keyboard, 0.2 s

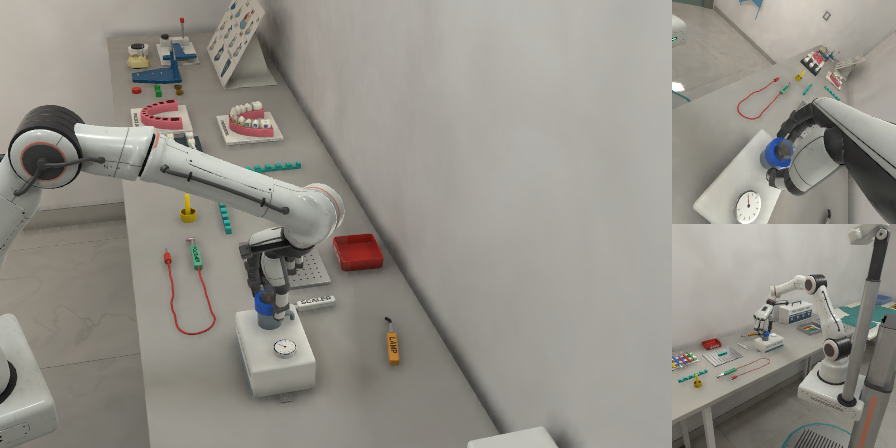R -94 902 1188, 0 100 -1, -44 1 90, 60, tips 23 26 177, 35 107 178, 9 107 178, -14 61 81, -32 59 73. Base. Camera 1028, 2 52 85, 100 -3 0

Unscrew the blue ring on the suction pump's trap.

> e21 z2 thumb 0 1 0 index 0 -1 0 middle 0 -1 0 ring 0 -3 5 little 0 -1 3
